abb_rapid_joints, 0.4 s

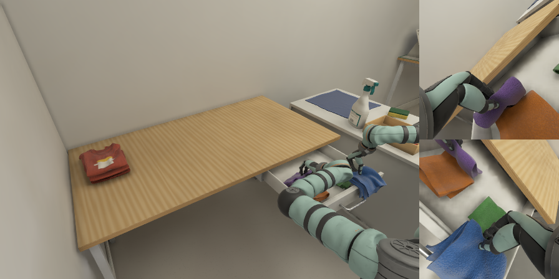R joints 65 79 -53 112 101 -91 77, 499 -290 778, -42 0 -91, 91 0 -42, 4, tips 11 25 105, 18 41 105, 3 42 107. L joints 89 19 -77 87 47 -99 125, 603 -87 781, 33 -3 -94, -94 0 -33, 4, tips 13 -28 105, 18 -44 106, 2 -45 108. Torso joints 131. Base. Camera 73 661 1523, 74 -39 -55, -48 -87 -4
T_ROB_R: MoveAbsJ [65.2,78.6,-53.4,111.9,101.3,-90.8,77.0], vmax, fine, tool0;
T_ROB_R: g_MoveTo 3.6;
T_ROB_R: Set_thumb [11.4,25.3,105.4];
T_ROB_R: Set_index [17.7,40.9,105.1];
T_ROB_R: Set_middle [2.7,42.1,107.1];
T_ROB_L: MoveAbsJ [88.8,18.6,-76.9,86.8,47.0,-99.4,124.5], vmax, fine, tool0;
T_ROB_L: g_MoveTo 3.9;
T_ROB_L: Set_thumb [12.6,-28.0,105.2];
T_ROB_L: Set_index [18.1,-43.8,106.0];
T_ROB_L: Set_middle [2.2,-45.1,108.1];
Set_torso [131.0];
Set_base [0.0,0.0,0.0];

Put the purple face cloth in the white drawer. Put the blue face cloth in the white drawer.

T_ROB_R: MoveAbsJ [66.0,73.1,-53.6,103.7,97.7,-89.4,72.8], vmax, fine, tool0;
T_ROB_R: g_MoveTo 0.0;
T_ROB_R: Set_thumb [17.6,65.1,85.1];
T_ROB_R: Set_index [14.9,18.1,91.5];
T_ROB_R: Set_middle [4.7,26.4,98.0];
T_ROB_L: MoveAbsJ [87.1,18.2,-78.1,90.4,48.1,-103.6,128.4], vmax, fine, tool0;
T_ROB_L: g_MoveTo 0.0;
T_ROB_L: Set_thumb [17.3,-66.1,84.4];
T_ROB_L: Set_index [14.7,-18.1,91.5];
T_ROB_L: Set_middle [5.1,-26.7,97.0];
Set_base [-0.2,-0.2,0.0];
